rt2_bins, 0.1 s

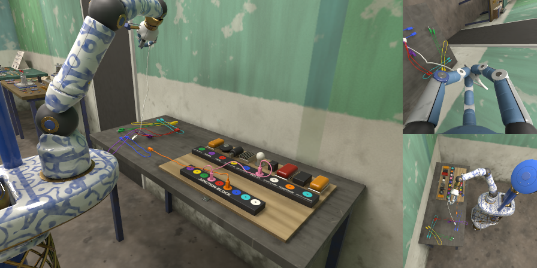R 550 282 509, 22 82 -54, 70 25 66, 6, tips 0 -8 145, 12 4 146, -11 4 146. Base. Camera -144 -814 558, 65 66 -37, 71 -70 1

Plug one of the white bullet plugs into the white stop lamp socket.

0 128 128 141 127 115 134 255 128 128 128 128 128 128 128 128 128 128 128 128
